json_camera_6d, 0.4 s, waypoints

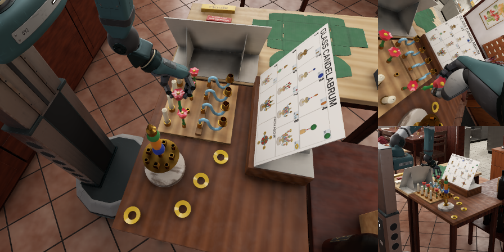R -33 -103 710, 7 66 75, 99 -14 2, 25, tips 16 25 124, 21 64 125, 4 66 125. Base. Camera 799, -5 -52 -86
{"arm": {"position": [-0.033, -0.103, 0.710], "rotation": [-0.115, -0.743, 0.660, 0.991, -0.136, 0.020], "gripper": 0.025, "thumb": [0.016, 0.025, 0.124], "index": [0.021, 0.064, 0.125], "middle": [0.004, 0.066, 0.125]}, "base": [0.000, 0.000, 0.000]}

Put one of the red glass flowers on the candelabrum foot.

{"arm": {"position": [-0.052, -0.021, 0.658], "rotation": [0.108, -0.746, 0.657, 0.994, 0.057, -0.098], "gripper": 0.010, "thumb": [0.016, 0.037, 0.121], "index": [0.021, 0.058, 0.123], "middle": [0.004, 0.061, 0.123]}, "base": [0.000, 0.000, 0.000]}
